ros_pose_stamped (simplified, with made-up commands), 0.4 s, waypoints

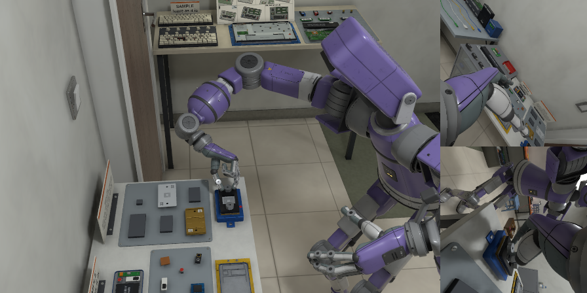R 473 -241 48, 28 65 -71, -90 44 4, 12, tips 13 28 124, 15 65 125, 6 45 63, -10 43 56. L 546 233 342, 18 -93 -31, -91 -28 31, 96, tips 15 12 123, 21 -106 124, 4 -106 125, -13 -107 122. Base. Camera 1032 613 1029, -41 -66 -63, -85 53 -1
right_pose: {position: {x: 0.4727, y: -0.2413, z: 0.0484}, orientation: {x: -0.482, y: 0.788, z: 0.220, w: 0.313}}
right_gripper: {position: 0.0119}
right_thumb: {thumb_x: 0.0134, thumb_y: 0.0283, thumb_z: 0.1240}
right_index: {index_x: 0.0151, index_y: 0.0651, index_z: 0.1246}
right_middle: {middle_x: 0.0063, middle_y: 0.0453, middle_z: 0.0630}
right_ring: {ring_x: -0.0099, ring_y: 0.0432, ring_z: 0.0559}
left_pose: {position: {x: 0.5465, y: 0.2326, z: 0.3418}, orientation: {x: 0.701, y: -0.405, z: 0.386, w: 0.442}}
left_gripper: {position: 0.0960}
left_thumb: {thumb_x: 0.0150, thumb_y: 0.0120, thumb_z: 0.1231}
left_index: {index_x: 0.0211, index_y: -0.1056, index_z: 0.1242}
left_middle: {middle_x: 0.0039, middle_y: -0.1062, middle_z: 0.1253}
left_ring: {ring_x: -0.0126, ring_y: -0.1069, ring_z: 0.1215}
base: {forward: 0.0000, left: 0.0000, turn_left: 0.000}

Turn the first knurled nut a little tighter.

right_pose: {position: {x: 0.4745, y: -0.2411, z: 0.0481}, orientation: {x: -0.641, y: 0.666, z: 0.282, w: 0.256}}
right_gripper: {position: 0.0202}
right_thumb: {thumb_x: 0.0144, thumb_y: 0.0225, thumb_z: 0.1242}
right_index: {index_x: 0.0151, index_y: 0.0707, index_z: 0.1247}
right_middle: {middle_x: 0.0063, middle_y: 0.0449, middle_z: 0.0702}
right_ring: {ring_x: -0.0099, ring_y: 0.0400, ring_z: 0.0632}
left_pose: {position: {x: 0.5468, y: 0.2327, z: 0.3417}, orientation: {x: 0.701, y: -0.405, z: 0.386, w: 0.443}}
